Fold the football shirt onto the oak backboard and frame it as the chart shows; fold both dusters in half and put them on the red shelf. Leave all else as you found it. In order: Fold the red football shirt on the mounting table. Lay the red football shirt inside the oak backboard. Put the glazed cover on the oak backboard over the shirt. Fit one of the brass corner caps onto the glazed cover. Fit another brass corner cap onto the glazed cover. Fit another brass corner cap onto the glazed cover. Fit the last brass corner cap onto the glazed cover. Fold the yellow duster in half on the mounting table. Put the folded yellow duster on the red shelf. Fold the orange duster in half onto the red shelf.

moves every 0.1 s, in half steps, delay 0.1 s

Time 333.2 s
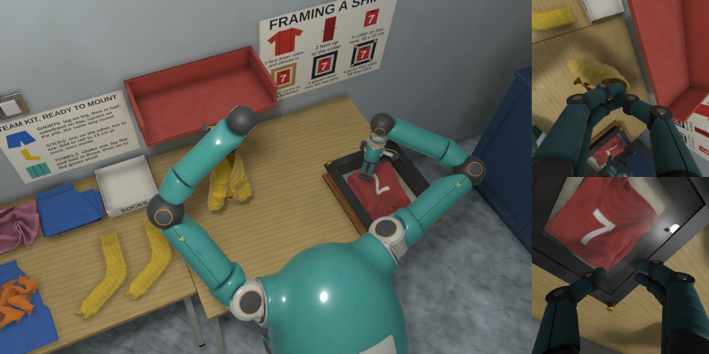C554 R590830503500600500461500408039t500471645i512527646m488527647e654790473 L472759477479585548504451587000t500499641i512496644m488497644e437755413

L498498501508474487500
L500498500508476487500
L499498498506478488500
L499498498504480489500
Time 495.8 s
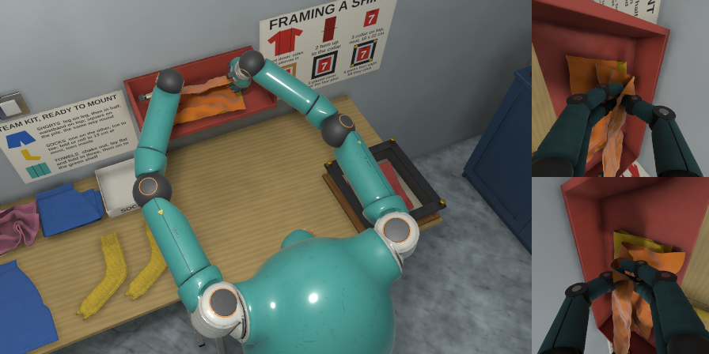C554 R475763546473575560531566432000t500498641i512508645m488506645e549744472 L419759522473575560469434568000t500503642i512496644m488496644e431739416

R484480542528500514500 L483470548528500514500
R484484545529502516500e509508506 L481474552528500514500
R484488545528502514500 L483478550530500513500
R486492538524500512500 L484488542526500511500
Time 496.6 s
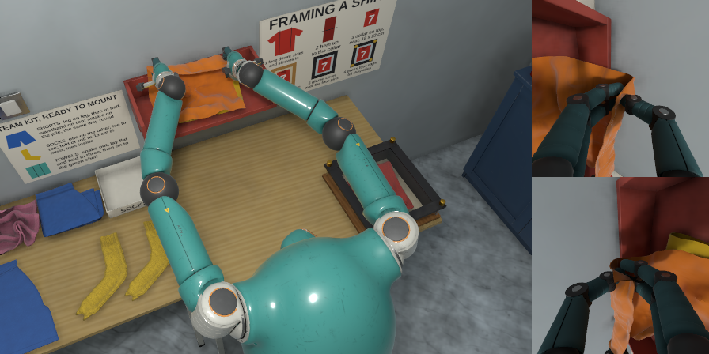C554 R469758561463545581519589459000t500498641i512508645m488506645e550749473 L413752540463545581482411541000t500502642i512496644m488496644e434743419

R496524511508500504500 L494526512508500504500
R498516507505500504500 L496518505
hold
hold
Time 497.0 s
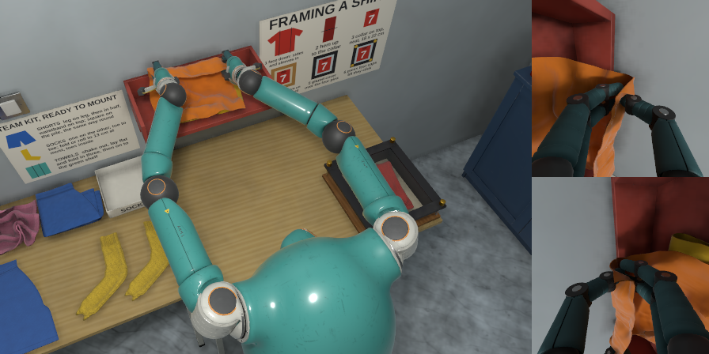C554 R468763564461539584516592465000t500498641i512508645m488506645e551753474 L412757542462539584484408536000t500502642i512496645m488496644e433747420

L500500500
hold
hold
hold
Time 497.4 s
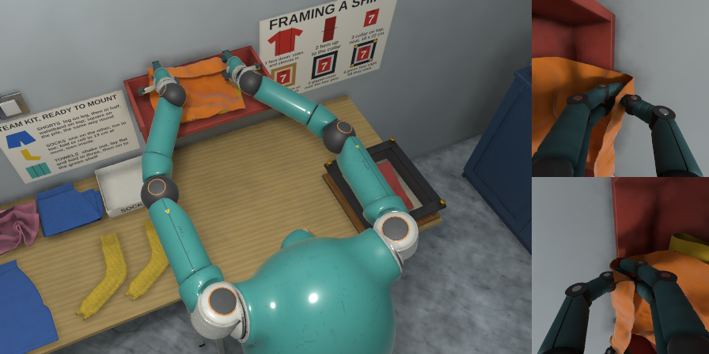C554 R468763564461539584516592465000t500498641i512508645m488506645e551754474 L412757542462539584484408536000t500502642i512496645m488496644e434747420

R504500492495500496500 L503500490496500498500
R507500482490500493500 L506502481490500497500
R509500476487500492500 L509504476486500495500
R511504472484500492500 L511508472484500492500
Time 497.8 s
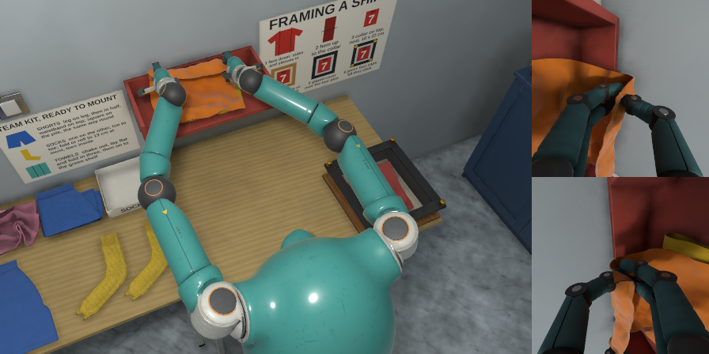C554 R469763561463544582519590460000t500498641i512508645m488506645e551753474 L412757540462544582482410540000t500502642i512496645m488496644e432747419

R512506469480500490500 L512510469480500490500
R512508466477500490500 L514512465477502490500
R514512465476500488500 L514516462476500488500
R515516464472500486500 L511522459473500488500
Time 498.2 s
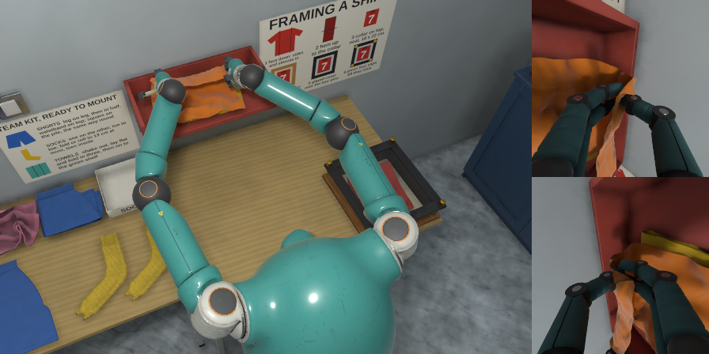C554 R471765554466558574524581447000t500498641i512508645m488506645e553750474 L415760532466558574476419553000t500503642i512496645m488496644e430744417

R514518465472500486500 L514526459470500487500
R512520466472500486500 L515528461470500487500
R512522469472500486500 L516530465473500488500
R511518472475500486500 L513526470473500488500
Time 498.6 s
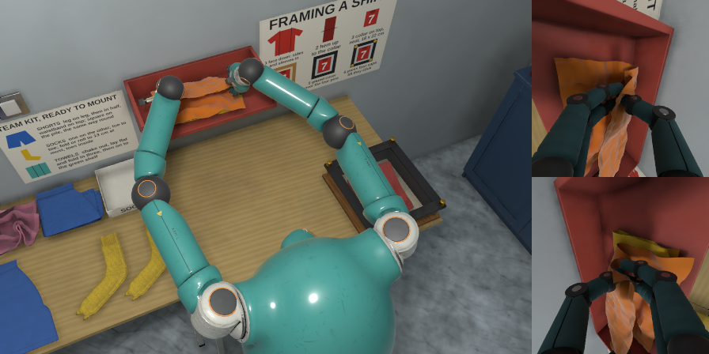C554 R474769546473576560532565431000t500498641i512508645m488506645e550747473 L418766523473575560469434569000t500503642i512496644m488496644e430743416

R509516476477500490500 L509524476476500488500
R507514480480500490500 L509520478480500490500
R508514484483500490500 L507520482482500493500
R505510486485500494500 L505514486485500494500
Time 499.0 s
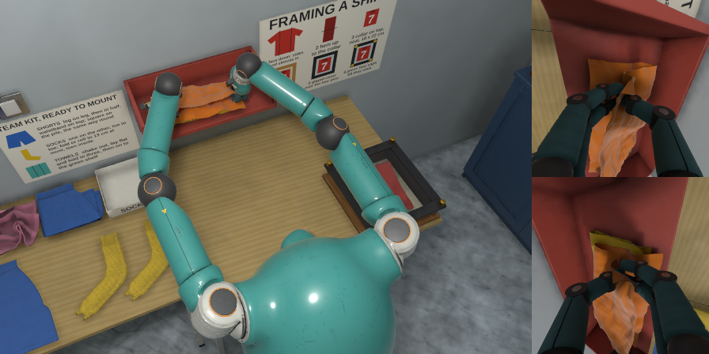C554 R476773540480586546536550421000t500498641i512508645m488506645e545745470 L421772518479586547464449578000t500503642i512496644m488496644e433742419

R505506494492500496500 L502508493
L502502499497500500500
R500500500
L500500500
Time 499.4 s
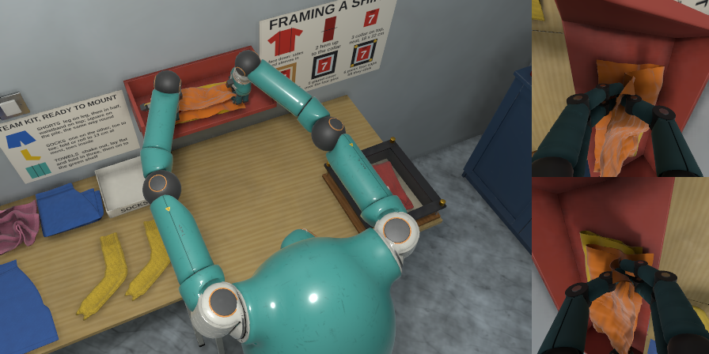C554 R477774539482589541537545419000t500498641i512508645m488506645e542744468 L421773516481589542463454581000t500503642i512496644m488496644e436742420

hold
hold
R502500496497500500500 L500502497497500500500
R504500492496500498500 L501502494495500496500
R506500488493500498500 L502502493492500496500
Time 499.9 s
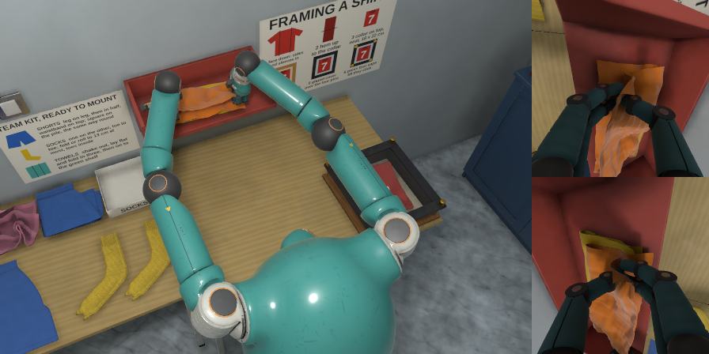C554 R477774538482589541537545419000t500498641i512508645m488506645e542744468 L421773516481589541463455581000t500503642i512496644m488496644e436742420

R508500484493500498500 L503504490492500496500
R508500487493500498500 L504502492493500498500
R506500491495500496500 L500502493494500499500
R500500493
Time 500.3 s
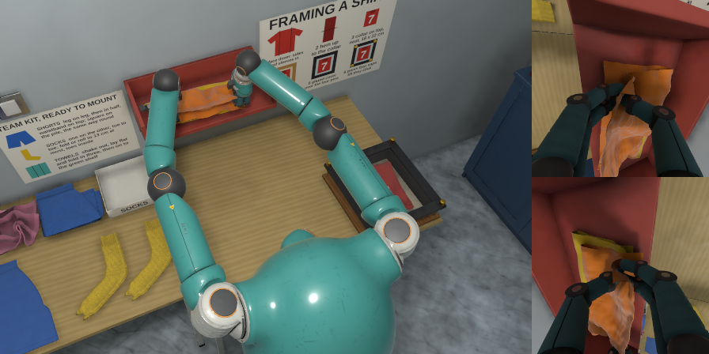C554 R479775536483592537538540417000t500498641i512508645m488506645e543744469 L422774514484592536462460583000t500503642i512496644m488496644e439741422

R500500497 L499502498
hold
hold
hold
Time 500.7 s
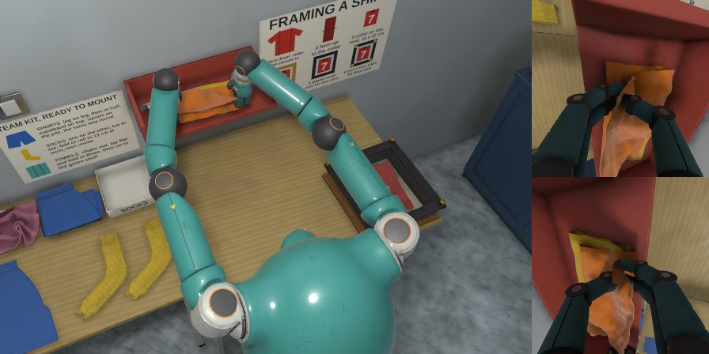C554 R479775535484592536538539416000t500498641i512508645m488506645e542743469 L422774514484592535462461584000t500503642i512496644m488496644e440741422

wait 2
R500498497t500510495i500488494m500489495 L502498499t500489494i500510495m500509495
R502498496t500498501i500498499m500499499 L502498496t500502500i500499500m500498500
R502498496t500489504i500505501m500506501 L502496496t500510503i500492502m500492502
R502498496498500501500t500480504i500513501m500514501 L502498496t500519504i500483502m500483503
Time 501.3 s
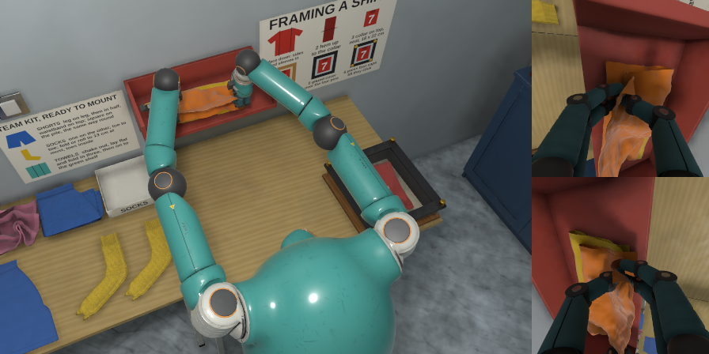C554 R479774534484592536538539416000t500498641i512508646m488506645e543743469 L422774513483592535462461584000t500503642i512496645m488496644e439741421

R504496495t500485504i500508501m500509501 L502496496t500514504i500488502m500490502
R504498495t500487501i500511500m500512501 L501496494500500497500t500513502i500487501m500488501
R502498496t500496500i500504500m500504500 L501496494t500504500i500496500m500496500
R502498496t500492499i500509500m500509500 L502498496500500500500t500508500i500491500m500491500
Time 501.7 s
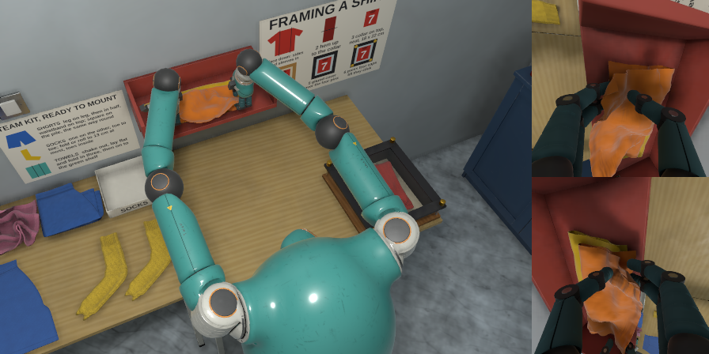C554 R479774533484592535538539416021t500480646i512518646m488518646e545744470 L422773512484592536462461584021t500519646i512482647m488482647e437741420

Rt500495500 L503498498i500494500
R502500499 Lt500505500
hold
R500500500t500499500
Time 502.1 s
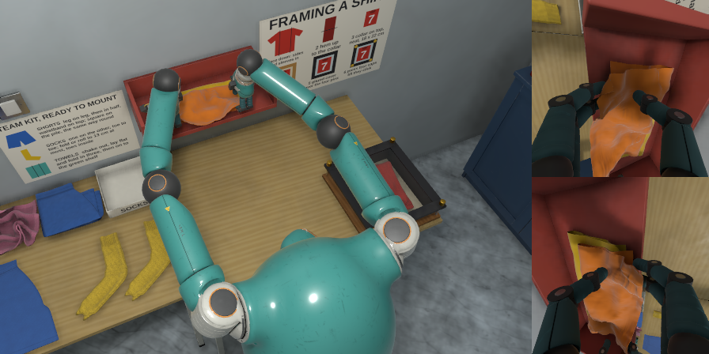C554 R480773533484592535538539416034t500474645i512525647m488525646e545744470 L423773512484592536462461584035t500526646i512475647m488475647e436741420

hold
Rt500497500i500502500m500502500 Lt500502500i500498500m500498500
R500500497 L502500499
R504502495t500496500i500504500m500504500 L502500496t500503500i500497500m500497500
R505502494t500496500i500504500m500504500 L501502492t500504500i500496500m500496500
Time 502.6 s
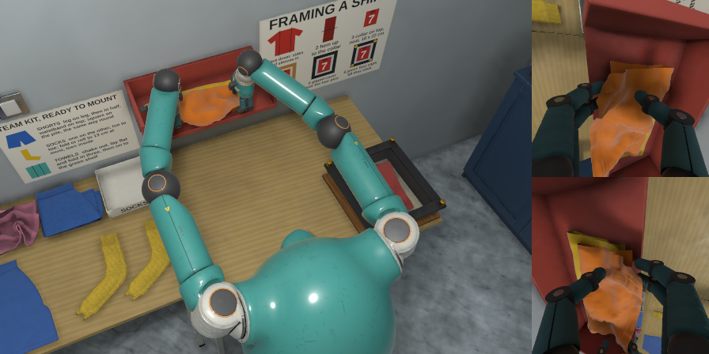C554 R480773532484592535538539416040t500471646i512528647m488528646e546744470 L423773512484592536462461584040t500529646i512472647m488472647e436741420

R504502492t500496500i500504500m500504500 L503502490
R506500488t500494500i500506500m500506500 L506500488t500506500i500493500m500494500
R508498484t500496500i500504500m500504500 L507498482t500503500i500497500m500497500
R512494479503502500500t500496500i500505500m500505500 L511492474501500502500t500505500i500495500m500495500
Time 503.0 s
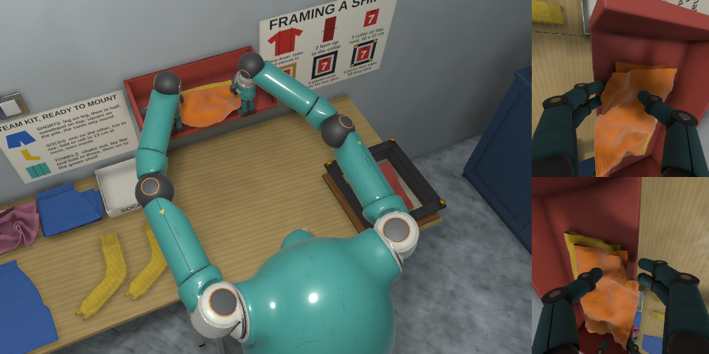C554 R481774530484592535538539416051t500465645i512533647m488533646e549745472 L424773509484592536462461584050t500534646i512467647m488467647e432741418

R514488475t500497500 L515486466504500502500
R511482474503500500500 L515480466t500503500i500496500m500496500
R509480478504498502500 L513476470504500502500
R510478483505500504500i500501500 L511474474504500502500
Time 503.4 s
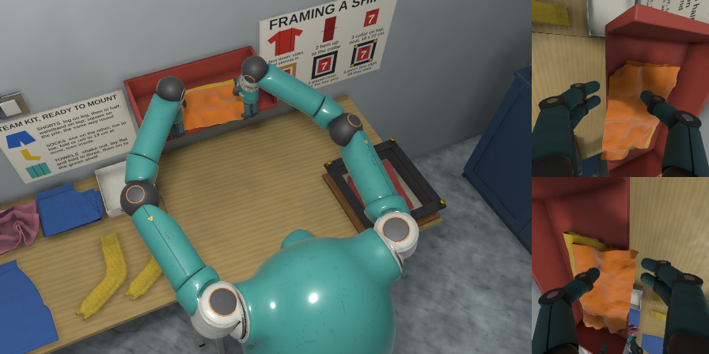C554 R483770525483591538537542417058t500462645i512537647m488537646e555746474 L427770503483591538462459583058t500538646i512463647m488463647e424741412

R509476488504500502500 L509474478504500502500t500501500
R504476489504500502500e513484500 L508476484504500502500
R503476490504500502500 L506478488504500502500
R504478495504500502500 L506480491504500502500
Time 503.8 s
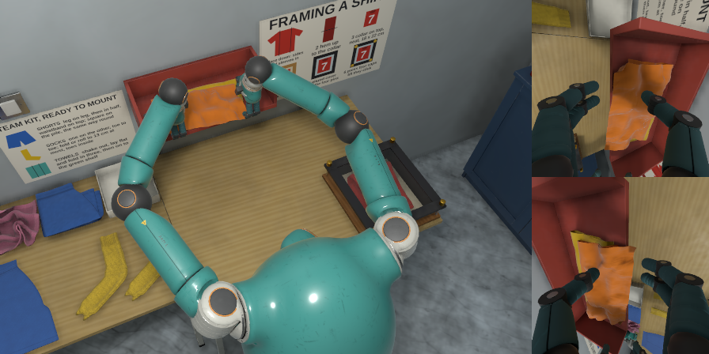C554 R484766522482589541537545418058t500462645i512537647m488537646e558744475 L429765499481589541463455581059t500538646i512462647m488462647e420739408

R502482496 L504482492503500500500
R500490500 L502490496
hold
R500500500 L500500500500500500500
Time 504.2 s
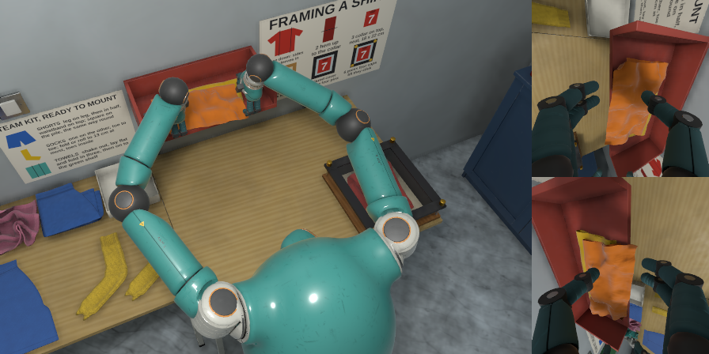C554 R485762522481588543536547419058t500462645i512537647m488537646e559742475 L429761497481588543463453580059t500539646i512462647m488462647e419737406

L500500500
Li500501500m500501500
R500502497503500500500 L500500500500494497500
R500506497504500502500 L500500500502488496500t500499500
R500508497504500502500 L501500502501486494500
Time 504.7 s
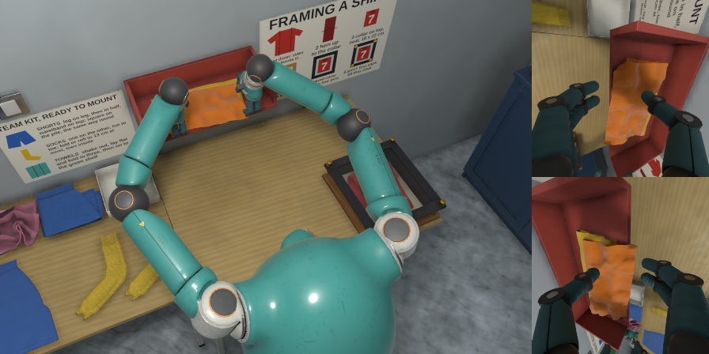C554 R485762521481588543536547420058t500462645i512537647m488537646e560742475 L429761497481588542461453580059t500539646i512463647m488463647e419737406

R501506494505500504500 L500500503501486494500
R501506494505500504500 L498500501502486493500t500499500i500501500m500501500
R501508494504500502500 L497500500502484493500
R499508496507500502500 L498502501501482492500t500495499i500503499m500504499
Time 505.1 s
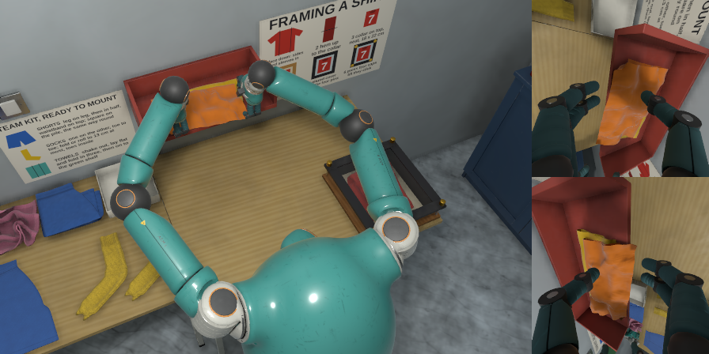C554 R485764520479586547535551422058t500462645i512537647m488537646e562744476 L429761497480589542451454574058t500538646i512463647m488463647e420737407

R499508496507500502500 L500502503501480492500t500498500i500502500m500502500
R501510494507500502500 L500500503503480490500t500496499i500503499m500503499
R500512493508500504500 L500500503503478490500t500499500i500502500m500501500
R499512496508500504500 L498502504502476489500t500497500i500502500m500503500
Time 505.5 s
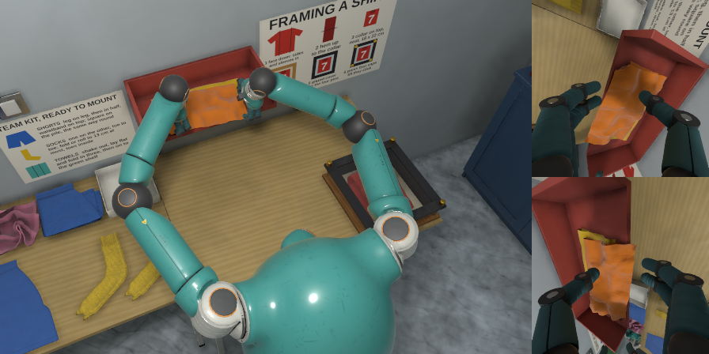C554 R485765519477583551534556424058t500462645i512537647m488537646e565746477 L429761498480589540438457566052t500535645i512465647m488466647e421737408

R500512497508500504500t500501500i500499500m500499500 L498502504503474488500t500500501i500500501m500500501
R499514496508500504500 L498502504503472488500t500497500i500503500m500503500
R499514496509500506500 L496502505503470488500t500499500m500502500
R499514496511500504500 L496502505502468486500t500496499m500503499
